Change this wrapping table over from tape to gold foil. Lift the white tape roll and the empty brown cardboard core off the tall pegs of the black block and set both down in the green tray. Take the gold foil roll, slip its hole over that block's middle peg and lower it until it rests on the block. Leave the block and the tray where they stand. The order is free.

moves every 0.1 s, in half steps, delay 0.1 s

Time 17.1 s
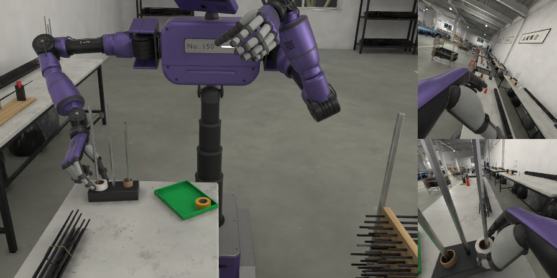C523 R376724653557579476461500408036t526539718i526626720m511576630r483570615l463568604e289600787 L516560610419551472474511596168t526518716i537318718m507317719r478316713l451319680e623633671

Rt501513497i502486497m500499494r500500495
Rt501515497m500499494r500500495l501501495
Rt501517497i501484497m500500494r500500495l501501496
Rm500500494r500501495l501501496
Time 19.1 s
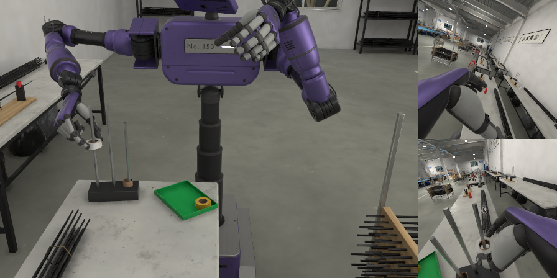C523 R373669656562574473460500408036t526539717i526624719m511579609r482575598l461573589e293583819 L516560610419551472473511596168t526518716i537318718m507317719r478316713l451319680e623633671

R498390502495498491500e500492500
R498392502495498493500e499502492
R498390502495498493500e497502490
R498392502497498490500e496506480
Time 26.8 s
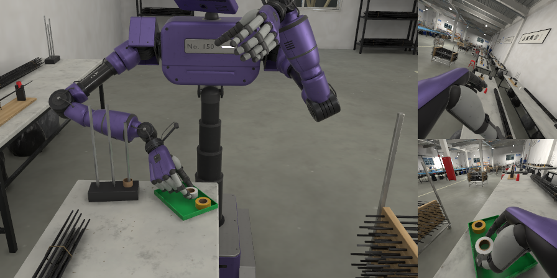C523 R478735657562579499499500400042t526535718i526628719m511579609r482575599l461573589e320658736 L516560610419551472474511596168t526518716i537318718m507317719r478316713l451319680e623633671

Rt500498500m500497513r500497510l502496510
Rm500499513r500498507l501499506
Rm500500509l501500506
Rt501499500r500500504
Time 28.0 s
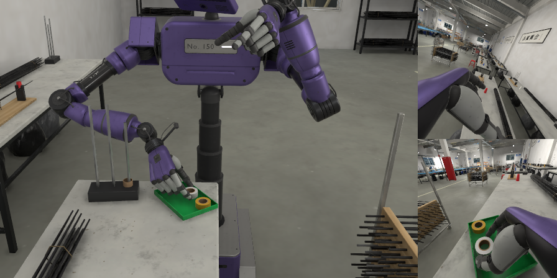C523 R478736656562579499499500400045t526532717i526632720m511576630r483571615l463568604e320658736 L516560610419551472473511596122t526519716i526318717m510423638r482431623l463434613e623633671

Lr501500496l501500497
R500498504 Lt500498501i500506502r500499494l500499497
R498482504t500498501i500501500 L491512507500502500500t500490501i500517502
R496460502 L477530511500506498500t500486502i500517502l500499498
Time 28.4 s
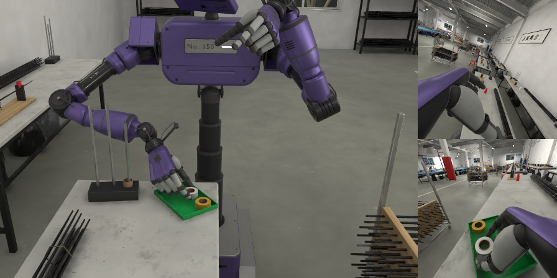C523 R478735657562579499499500400045t526532717i526632720m511576630r483570616l463568604e320658736 L516560610419551472474511596119t526518716i526322719m510424630r483430618l463432605e623634672

R496462502t501498500 L477530511500506498500t500487501i500512500r500500499
R498482502e508508499 L489512507i500511500
Rt500500499e512528513 Li500511500
Re514532516 Li500511500
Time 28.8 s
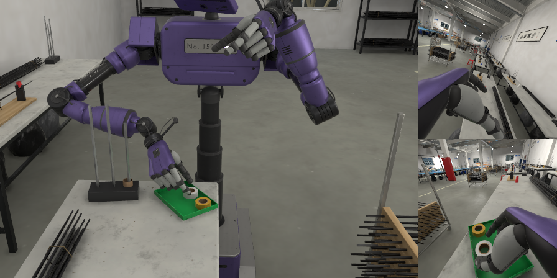C523 R478729657561579499498500400048t527530718i526633720m511576630r483570616l463568604e319658738 L512566611418552474477511597092t527501721i527343720m510424630r483430616l462432604e622637673

Re514534518 Lt500497498i500511500
Re517534520 Lt500490500i500511500
Re516534518 L500498504t500488500i500511500
Re518536520 Lt500488500i500512500
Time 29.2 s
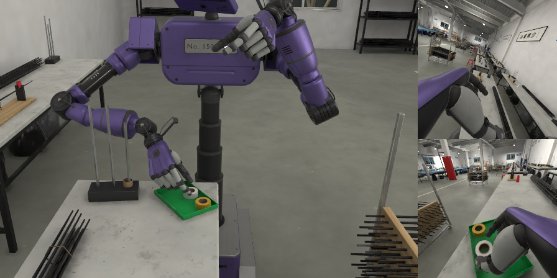C523 R478729657561579500499500400048t526530717i526633720m511576630r483570616l463568604e321665744 L512566612418552474477511597079t527495718i527357720m510424630r483430616l462432604e622637673

Re518536520 Lt500489500i500512500
R500500502e520536520 Lt500489500i500512500
Re522538519 Lt500489500i500506500
Re524538519 Lt499489500i499506500
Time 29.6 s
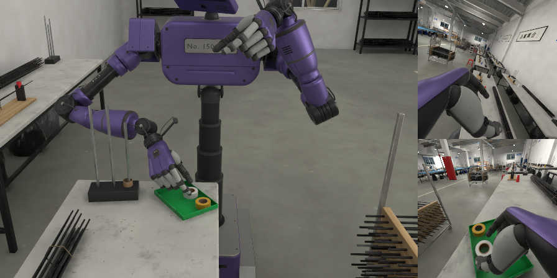C523 R477729657561579500499500400048t526530717i526633720m511576630r483570616l463568604e324672750 L512566612419552474477511597056t527481718i527372720m510424630r483430616l462432604e622637673

Re525536521 Lt499489500
Re527536521 Lt500489500
Re529538521 Lt500489500
Re529538521 Lt500497500i500506499r500500499l501500499
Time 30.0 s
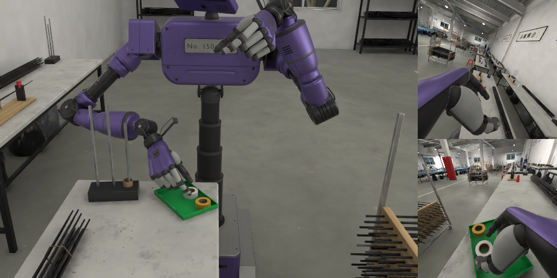C523 R478729657562579500499500400048t526530717i526633720m511576630r483570616l463568604e327679757 L512566612419552474477511597041t526467718i526375720m510424629r483430616l462432604e622637673

Re531538521 Lt500499500i500501500l501500500
Re533538520 Lt500497500
Re535538520
Re537538522
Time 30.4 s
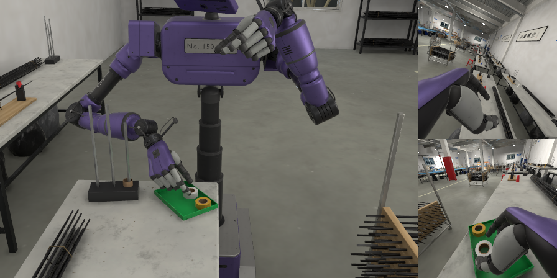C523 R478729657562579500499500400048t526530717i526633720m511576630r483570616l463568604e332686764 L512566612419552474477511597036t526462718i527376720m510424629r483430616l463432604e622637673

Re539538522
Re541538519
Re543538519
Re547538521
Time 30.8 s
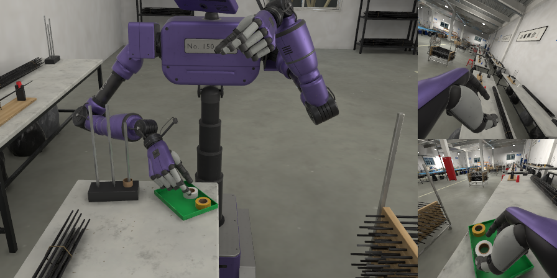C523 R478729657562579500499500400048t526530717i526633720m511576630r483570616l463568604e339693771 L512566612419552474477511597034t526460718i527376720m510424629r483430616l463432604e622637673

Re549538520
Re549536518
Re550536516
Re554534518
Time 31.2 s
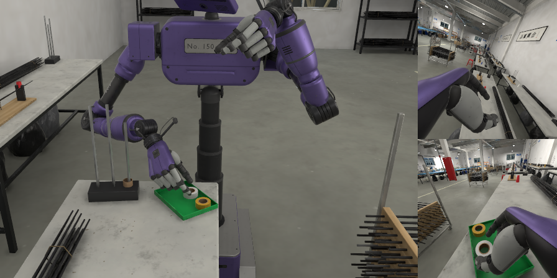C523 R478729657562579500499500400048t526530717i526633720m511576630r483570616l463568604e347700778 L512566612419552474477511597034t526460718i527376720m510424629r483430616l463432604e622637673

Re556534515
Re558532515
Re560532515
Re562532513
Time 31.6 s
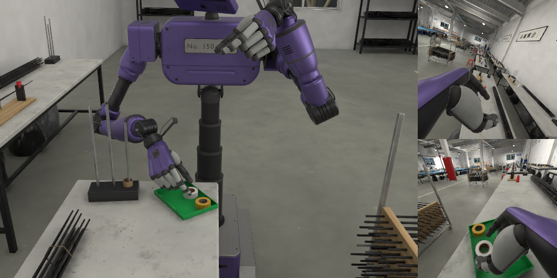C523 R478729657562578499499500400048t526530717i526633720m511576630r483570616l463568604e358706786 L512566612419552474477511597034t526460718i527376720m510424629r483430616l463432604e622637673

R500500502e564530511
Re566528510
Re567526508
Re569524508
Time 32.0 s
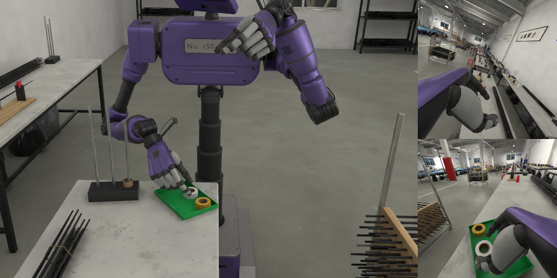C523 R477729657562578499499500400048t526530717i526633720m511576630r483570616l463568604e370712792 L512566612419552474477511597034t526460718i527376720m510424629r483430616l463432604e622637673

Re571524506
Re573522503
Re573520501 Li500501500
R498494504t500498500i501502500e566516498 L495506507500502498500
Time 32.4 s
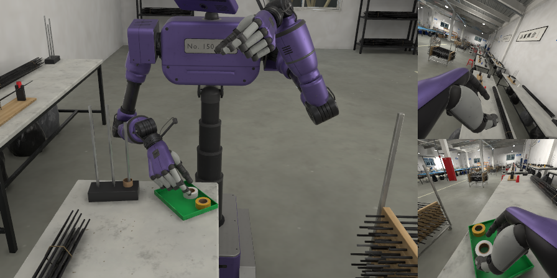C523 R478729657562578499499500400048t526530717i526633720m511576630r483570616l463568604e384716798 L512566612419552474477511597034t526460718i527376720m510424629r483430616l463432604e622637673

R493474513e537508492 L473538513500506496500
R485456528500502500500i500502500e505502491 L452568520500512496500
R471464548500502496500e478494519 L440584523502514496500
R465488565501500490500e462486549 L441586525501516494500
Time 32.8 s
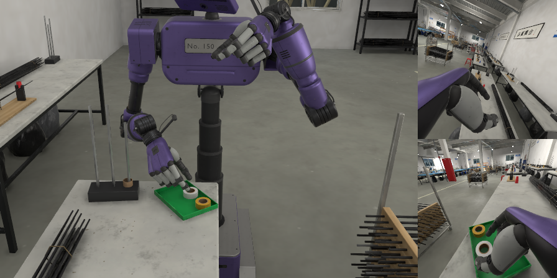C523 R475723660563578498497499400050t526529717i527635720m511576630r483570616l463568604e387716804 L506576614419555479483512598034t526460718i527376720m510424629r483430616l463432604e621645676

R458500571501498488500e451476564 L443584525501516494500
R452500568501498488500 L443586525501516494500
R447500563501498488500 L442586523501514494500
R443502559503498490500 L443586525501514494500
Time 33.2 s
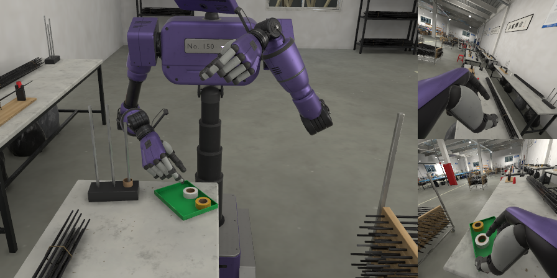C523 R466722674568573497498499400051t526528717i526635720m511576630r483570616l463568604e376708824 L493595619420559489495512599034t526460718i527376720m510424629r483430616l463432604e619656681

R436500556503500490500 L443586525501514494500
R433500550503500490500 L442586523501514494500
R431502547501500492500 L442586523501516494500
R428502541501500494500e443458529 L442586523501516494500
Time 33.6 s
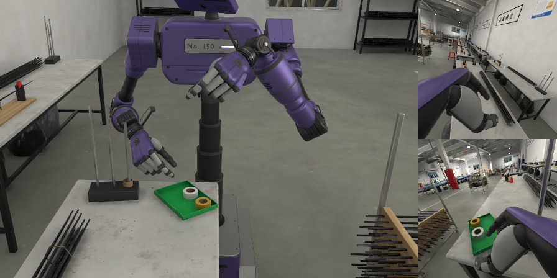C523 R453722685573568497497499400051t526528717i526635720m511576630r483570616l463568604e362696840 L481614624423563498507511599034t526460718i527376720m510424629r483430616l463432604e616665686

R426502537503502494500 L442586523501514494500
R425500533503502496500 L443584525501512494500
R425500531502502496500 L443586525501512494500e486530522
R423500527502502496500 L442586523501514494500e486528520
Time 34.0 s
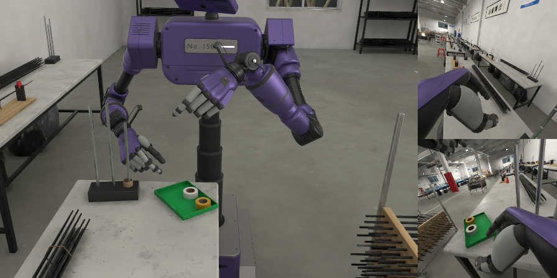C523 R437721693576565496496499400051t526528717i526635720m511576630r483570616l463568604e353684851 L469633630427568508519509598034t526460718i527376720m510424629r483430616l463432604e612672690

R422500523502504496500 L442586523502514496500e482528518
R422500519 L442586523500514496500
R422500517502502498500 L440584523499514494500e496504502
R421500515502502496500 L440584523499512494500e503490492
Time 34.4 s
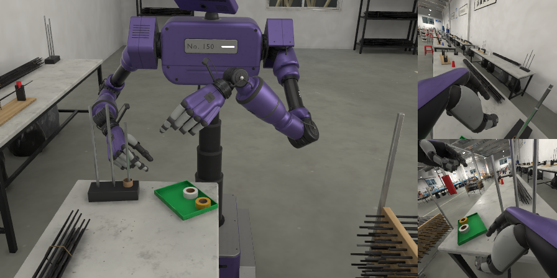C523 R420721697577563494493499400051t526528717i526635720m511576630r483570616l463568604e346673859 L457652635432571517531508595034t526460718i527376720m510424629r483430616l463432604e609675692

R421500513 L444584523501512494500e492498497
R419500512502502496500e484498486 L445586525502512496500e475514507
R419498512e500514484 L442584523500512496500
R423500511502502496500e496514480 L442586523499512494500
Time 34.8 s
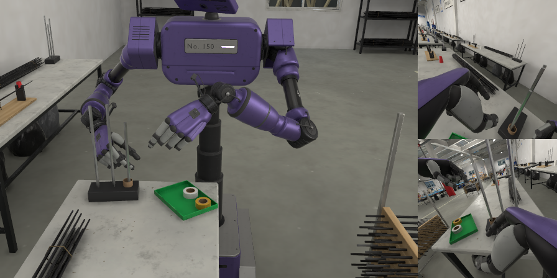C523 R403721700578562492490499400051t526528717i526635720m511576630r483570616l463568604e347670863 L444671640438574525542504591034t526460718i527376720m510424629r483430616l463432604e605676692

R434498508e481506474 L442586523499510494500
R448500506502500498500 L442586523499510494500
R472500503 L440586523499514494500
R490500503 L442584523499514494500
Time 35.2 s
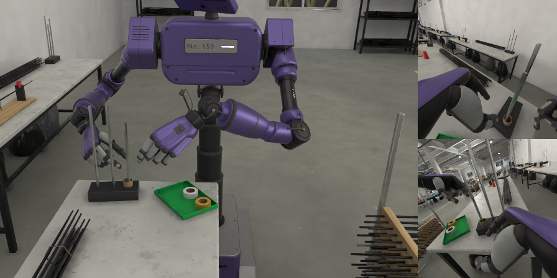C523 R390721702579560490489499401051t526528717i526635720m511576630r483570616l463568604e348670864 L432691645446577533553501585034t526460718i527376720m510424629r483430616l463432604e596677693

L443582527498508496500
L449578528
L459562529
L472542521
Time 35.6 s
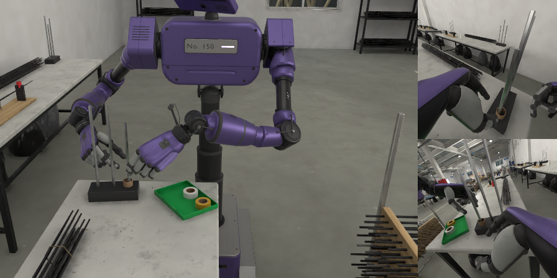C523 R390721702579560491489500401051t526528717i526635720m511576630r483570616l463568604e347669864 L421708651451579537559499581034t526460718i527376720m510424629r483430616l463432604e587681696

L487520512
hold
hold
hold
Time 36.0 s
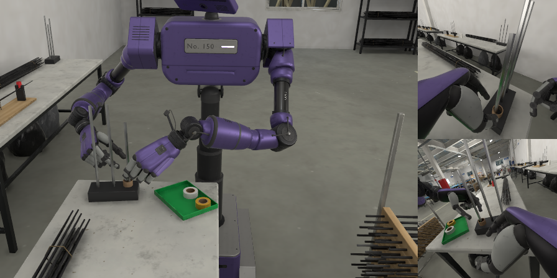C523 R390721702579560491489500401051t526528717i526635720m511576630r483570616l463568604e347669864 L418712652449579535558500582034t526460718i527376720m510424629r483430616l463432604e586684699

R500498502
hold
L500498504
hold
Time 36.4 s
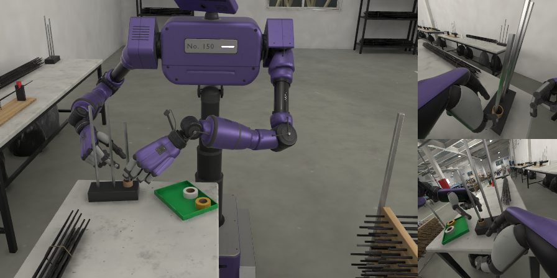C523 R390721701579560491489500401051t526528717i526635720m511576630r483570616l463568604e347669864 L418712652449579535557500582034t526460718i527376720m510424629r483430616l463432604e586684699

hold
L498502504
L487516512
L476534519
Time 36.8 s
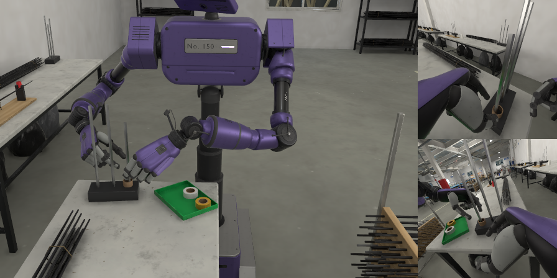C523 R390720701579560491489500401051t526528717i526635720m511576630r483570616l463568604e347669864 L418713653449579535557500582034t526460718i527376720m510424629r483430616l463432604e586684699

L472540521e476504505
L476538521500500500500e478502505
L480530517
L484526516
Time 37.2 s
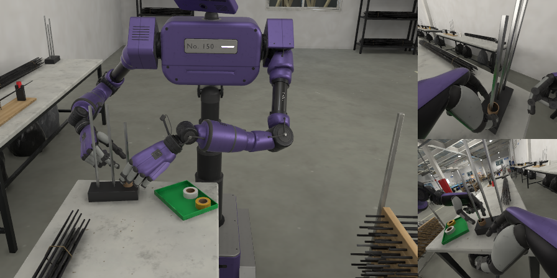C523 R390720701579560491489500401051t526528717i526635720m511576630r483570616l463568604e347669864 L412721656450579536558500581034t526460718i527376720m510424629r483430616l463432604e582686702

L489516511
hold
hold
hold
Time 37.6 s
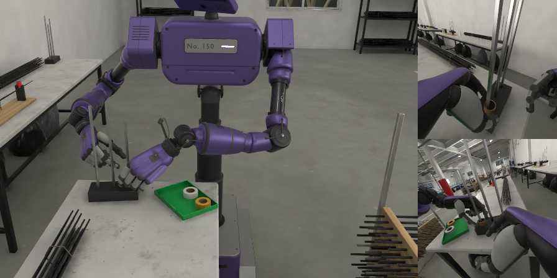C523 R390720701579560491489500401051t526528717i526635720m511576630r483570616l463568604e347669864 L410724658450579536558500582034t526460718i527376720m510424629r483430616l463432604e581687703

Lt500494500i499506500
Lt500486500i499514500
Lt500487500i500514500
Lt500488500i501514499
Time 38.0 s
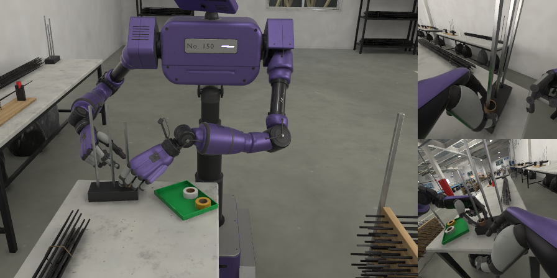C523 R390721701579560491489500401051t526528717i526635720m511576630r483570616l463568604e347669864 L410724658449579536558500582021t526451718i526384721m511424629r483430616l463432604e581687703

Lt501497499i501507498
Lt501491497i501512496m500500496r500499496l500499497
Lt501485495i502517495m501501494r500500495l501499495
Lt501482495i502516495m500501494r500500495
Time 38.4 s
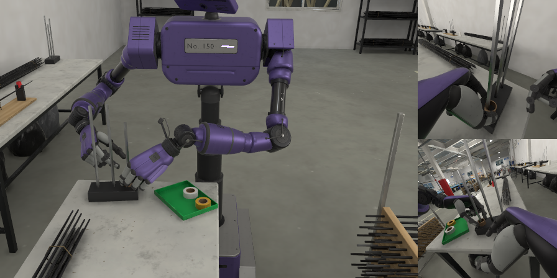C523 R390721701579560491489500401051t526528717i526635720m511576630r483570616l463568604e347669864 L410724658450579536558500582020t526452718i527388720m511424627r483430613l463431602e581687703

Lm500500494r500500495l501499496
Lm500500494r500499495l501499496
Lm500500495r500499495l501499496
Lt501484496m500500495r499499495l500499496
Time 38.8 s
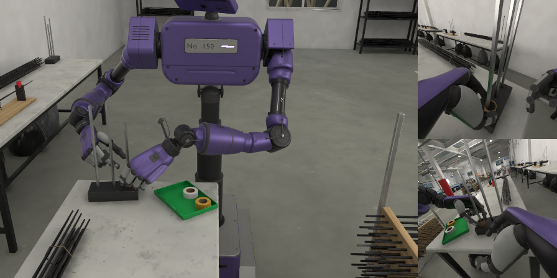C523 R390721701579560491489500401051t526528717i526635720m511576630r483570616l463568604e347669864 L410724658449579536558500582019t526451718i527388720m511424619r483429607l463430596e581687703

Lm500500495r499499495l500499496
L500494502m500500495r499499495l500499496
L506474499t501483496m500499496r500498496l500499496
L509446495
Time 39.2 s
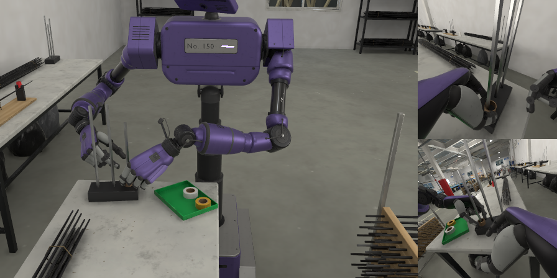C523 R390721701579560491489500401051t526528717i526635720m511576630r483570616l463568604e347669864 L411724658449579536558500582019t526451718i527388719m512424613r483429601l462428591e581687703

L511416495500500500500m500498498r500497498l500499499
L508398497502500500500
L504388500504502502500m500498498r499497499e493458457
L500386502504504503500e491454455
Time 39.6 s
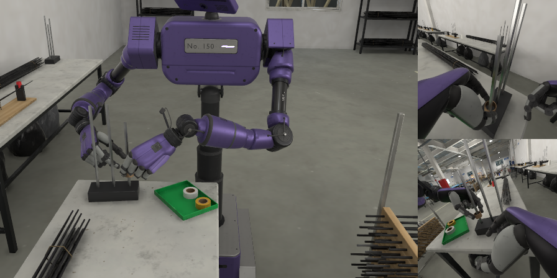C523 R390720701579560491489500401051t526528717i526635720m511576630r483570616l463568604e347669863 L413705656448578535556501583020t526451718i527388719m512422610r483426598l461427589e582682698

L500388502504504503500e489454459
L500386504505502505500e487456461
L502386502507502505500
L502388502507504505500
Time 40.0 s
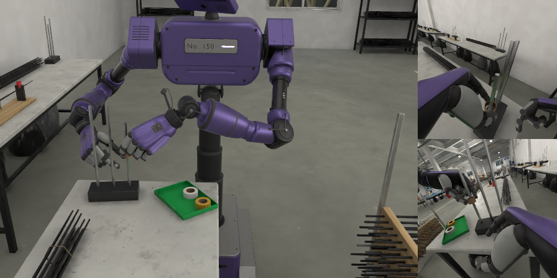C523 R390721701579560491489500401051t526528717i526635720m511576630r483570616l463568604e347670864 L413681656445575537556500583021t526451718i527388719m512421609r482425598l461427589e580675691

L502388500507504507500
L502388502507502507500e492454467
L504388502505502509500e510432452
L502390502505502509500e512430452
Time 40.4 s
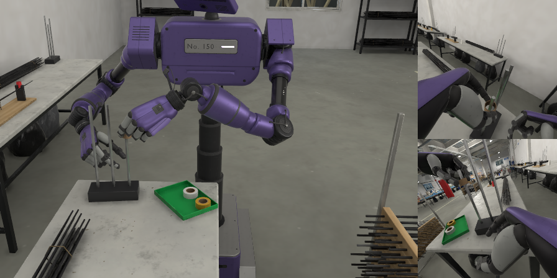C523 R390721701579560491489500401051t526528717i526635720m511576630r483570616l463568604e347669864 L413658656441570541557499582021t526451718i527388719m512421609r482425598l461427589e579664683

L504412500505502505500
L502438502504502503500
L500466502
hold
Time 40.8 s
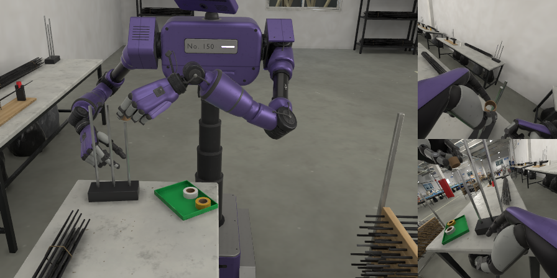C523 R390721701579560491489500401051t526528717i526635720m511576630r483570616l463568604e347669864 L413641656439566543557499582021t526451718i527388719m512421609r482425598l461427589e579656678

L500500502500500502500
hold
L504498503
L525496503
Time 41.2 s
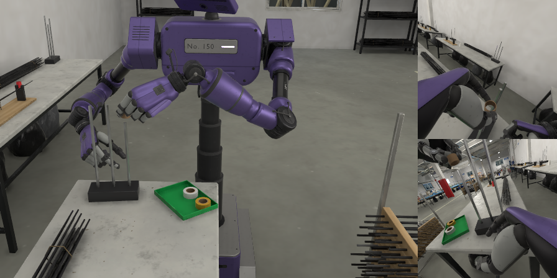C523 R390721701579560491489500401051t526528717i526635720m511576630r483570616l463568604e347669864 L413641656439566543557500582021t526451718i527388719m512421609r482425598l461427589e579657678

L549498502
L575510503498498498500
L587528504
L585550504500500496500
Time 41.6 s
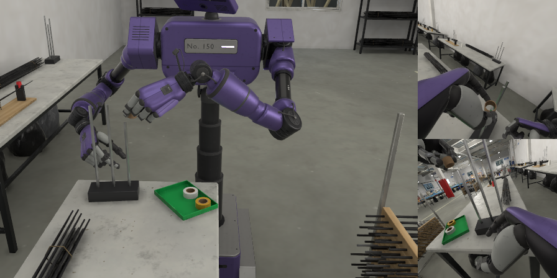C523 R390720701579560491489500401051t526528717i526635720m511576630r483570616l463568604e347669863 L425642655438567541555501583021t526451718i527388719m512421609r482424598l461427589e592661680

L575568505
L563582507499502494500
L555588506499500492500e560528529
L547592506499500492500
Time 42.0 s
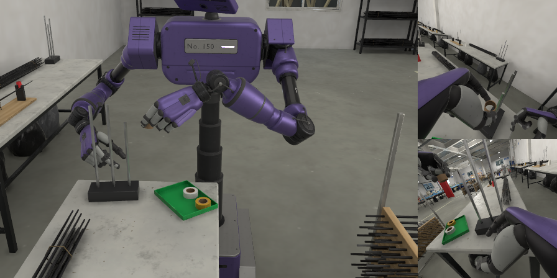C523 R390721701579560491489500401051t526528717i526635720m511576630r483570616l463568604e347669863 L441657655439569538554501584021t526451718i527388719m512421609r482424598l461427589e607670688

L541594505499500494500
L537598506499500494500
L535598506499500494500
L535598506499500494500
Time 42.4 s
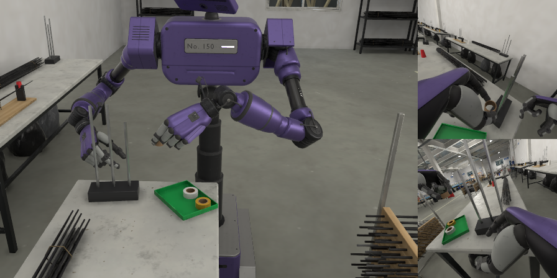C523 R390721701579560491489500401051t526528717i526635720m511576630r483570616l463568604e347669863 L450677656441572537554501584021t526451718i527388719m512421609r482424598l461427589e617678697

L533596504499498494500
L533596504497496494500
L531598506
L527600507497498494500e524520533
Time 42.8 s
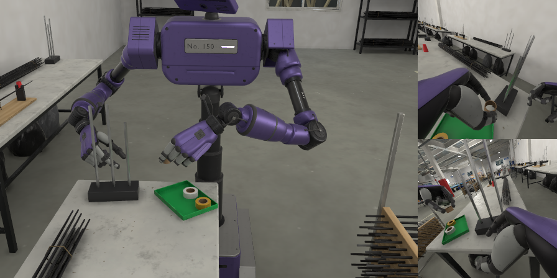C523 R390720701579560491489500401051t526528717i526635720m511576630r483570616l463568604e347669863 L457699656443574535553500585021t526451718i527388719m512421609r482424598l461427589e625685707

L521598506497498494500e517518528
R500500502 L512598503495496495500e505518526
L509598505495498495500
L502578504495498495500
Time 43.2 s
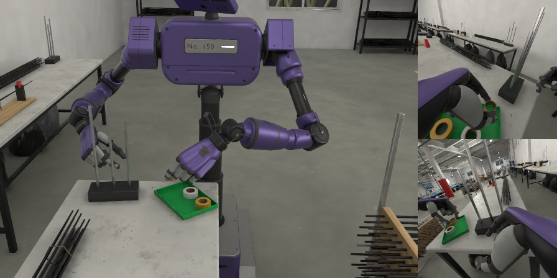C523 R390721701579560491489500401051t526528717i526635720m511576630r483570616l463568604e347669863 L461721656445577534552500585021t526451718i527388719m512421609r482424598l461427589e628689714

L500558504
L498538502498498496500
L500528502
L500514502
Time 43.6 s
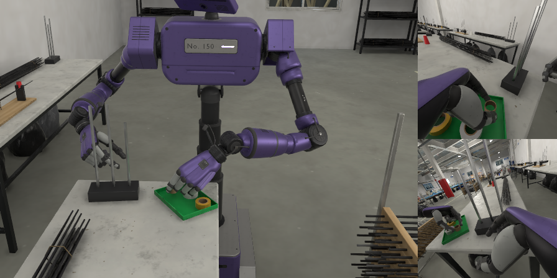C523 R390721701579560491489500401051t526528717i526635720m511576630r483570616l463568604e347669864 L461733656447578532552500585021t526451718i527388719m512421609r482424598l461427589e627692717

hold
hold
hold
hold
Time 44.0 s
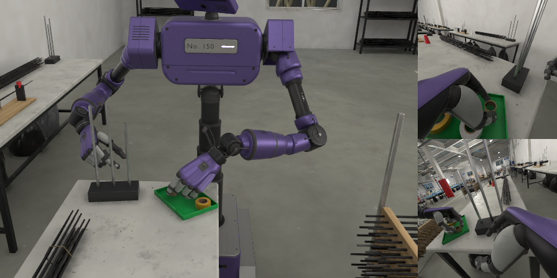C523 R390721702579560491489500401051t526528717i526635720m511576630r483570616l463568604e347669864 L461735656447579532552500586021t526451718i527388719m512421609r482424598l461427589e627692717

L500500502t500491498i501508498
L500502502t500501500i500501500l500500501
Lt500502500i500499500l500500501
Lt500502500i500498500l501500500
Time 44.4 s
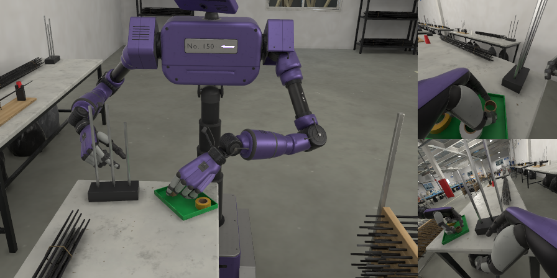C523 R390721701579560491489500401051t526528717i526635720m511576630r483570616l463568604e347669863 L461735656447579532552500586024t526453718i527386720m512421609r482424598l461427590e627692717

Lt500503500i500496500l501500500
Lt500504500i500494500m500501503r500501503l501501502
Lt500503500m500506508r500504510l502505505
Lt500501500i500498500m500503513r500502506l501502505
